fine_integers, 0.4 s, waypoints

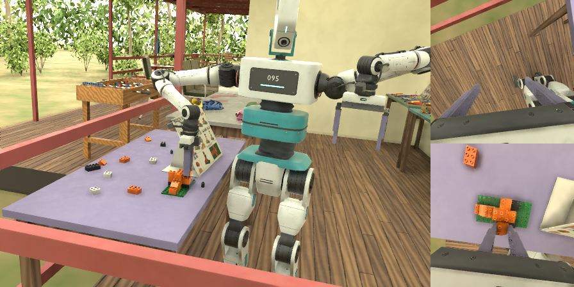R 307 -286 80, 0 -1 -100, -98 -21 0, 31. L 329 362 326, 0 0 -100, 0 -100 0, 128. Base. Camera 1623 412 618, -88 -39 -26, -42 91 7
30705,-28579,7976,24352,-19754,20,3075,32921,36204,32582,-31415,-1,0,12800,0,0,0

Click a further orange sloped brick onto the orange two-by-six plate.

30822,-28834,6948,24365,-19763,49,0,32962,36108,32558,-31416,-1,-2,12800,4,1,-7
